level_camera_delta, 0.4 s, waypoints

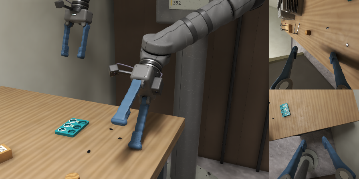R -231 211 989, -16 94 -31, -89 0 46, 60. L -15 300 540, -29 63 -72, 24 78 58, 123. Camera 365, 0 34 94, 100 0 0

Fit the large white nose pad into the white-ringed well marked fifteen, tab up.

R500500500 L503500508500500500501
